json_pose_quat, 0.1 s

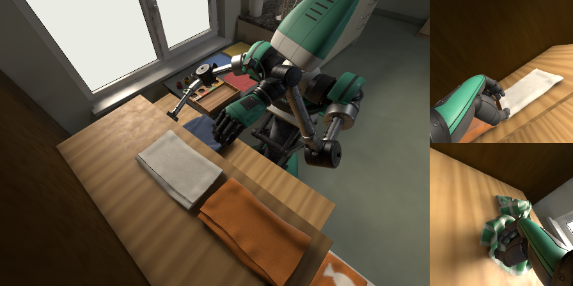R 614 -464 15, 4 -2 -100, 79 -61 5, 18, tips 15 31 124, 21 63 126, 4 64 125, -12 58 122, -27 60 109. L 585 39 514, 42 -18 -89, -89 10 -44, 28, tips 15 -25 124, 21 -68 125, 4 -68 126, -13 -69 121, -27 -71 109. Base. Camera 830 275 949, -39 -44 -81, -69 72 -6
{"right": {"position": [0.614, -0.464, 0.015], "rotation": [0.019, 0.897, 0.441, 0.013], "gripper": 0.018, "thumb": [0.015, 0.031, 0.124], "index": [0.021, 0.063, 0.126], "middle": [0.004, 0.064, 0.125], "ring": [-0.012, 0.058, 0.122], "little": [-0.027, 0.060, 0.109]}, "left": {"position": [0.585, 0.039, 0.514], "rotation": [0.102, -0.638, 0.733, -0.213], "gripper": 0.028, "thumb": [0.015, -0.025, 0.124], "index": [0.021, -0.068, 0.125], "middle": [0.004, -0.068, 0.126], "ring": [-0.013, -0.069, 0.121], "little": [-0.027, -0.071, 0.109]}, "base": [0.000, 0.000, 0.000]}

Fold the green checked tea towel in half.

{"right": {"position": [0.614, -0.464, 0.017], "gripper": 0.022, "thumb": [0.015, 0.026, 0.125], "index": [0.021, 0.067, 0.126], "middle": [0.004, 0.067, 0.125], "ring": [-0.013, 0.064, 0.122], "little": [-0.028, 0.066, 0.110]}, "left": {"position": [0.586, 0.038, 0.514], "thumb": [0.015, -0.024, 0.124]}}
